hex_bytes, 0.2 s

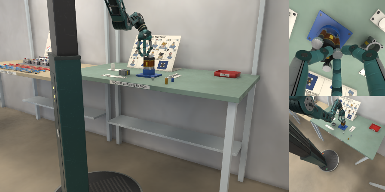R 2 164 1670, 0 100 0, -88 0 48, 20, tips 0 -17 153, 17 10 153, -15 9 152. Base. Camera 1166, 0 26 96, 100 0 0

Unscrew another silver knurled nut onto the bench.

7FC8048018027F9622FB98008347D37887BB7B685C7D17CF800800800
